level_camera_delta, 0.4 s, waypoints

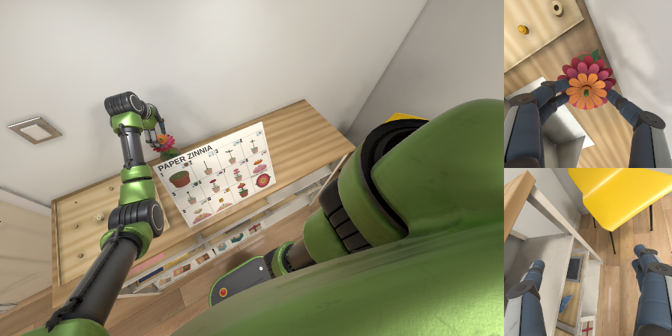R 442 859 367, 41 63 65, 62 33 -71, 126, tips 0 -75 146, 12 74 147, -12 74 147. L -381 615 528, -2 100 0, 6 0 100, 54, tips 0 36 146, 12 -35 147, -12 -35 147. Base. Camera 1659, 0 85 53, 100 0 0

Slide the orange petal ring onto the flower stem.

R500500500 L500501500500500500507t500504500i500496500m500496500 B500500500
